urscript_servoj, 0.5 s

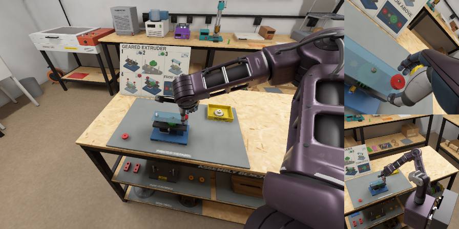R joints 131 50 -135 124 69 -78 112, 471 -240 128, 0 0 -100, 77 -64 0, 47, tips 12 9 104, 20 69 105, 5 68 105, -9 34 53, -19 33 48. Torso joints 603. Base. Head -24 42. Camera 128 -36 492, 68 -30 -67, -40 -92 0
servoj([2.2901, 0.8692, -2.3598, 2.1613, 1.2010, -1.3626, 1.9506])
rq_move(108)
set_thumb([0.012, 0.009, 0.104])
set_index([0.020, 0.069, 0.105])
set_middle([0.005, 0.068, 0.105])
set_ring([-0.009, 0.034, 0.053])
set_little([-0.019, 0.033, 0.048])
set_torso([0.603])
set_base([0.000, 0.000, 0.0000])
set_head([-0.4133, 0.7285])

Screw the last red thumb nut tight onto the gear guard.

servoj([2.3624, 0.7039, -2.3205, 2.0715, 1.3657, -1.3235, 1.8868])
rq_move(109)
set_thumb([0.013, 0.010, 0.104])
set_middle([0.005, 0.069, 0.105])
set_ring([-0.009, 0.034, 0.055])
set_little([-0.018, 0.033, 0.049])
set_base([0.000, 0.000, 0.0004])
set_head([-0.4105, 0.7298])
